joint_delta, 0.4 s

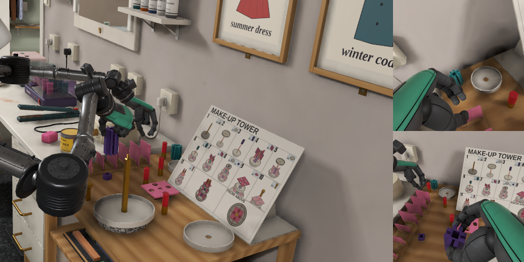R joints 84 43 -62 123 -121 70 -101, 496 17 963, -5 52 -85, 99 11 1, 32, tips 15 23 124, 24 70 125, 7 70 125, -10 41 57, -21 40 52. L joints 89 56 -77 81 72 -51 48, 689 284 859, 8 -34 -94, -97 -22 0, 16, tips 15 -31 124, 24 -62 125, 7 -62 125, -10 -40 66, -21 -39 60. Torso joints 167. Base. Camera 171 -1254 1432, 40 86 -32, 92 -38 11

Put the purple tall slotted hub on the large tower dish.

R522612593472687503341485t503527491i498488497m499486495r499501499l500500500 L500500500500499500500499t500499499i500500500m500500500r500500500l500500500
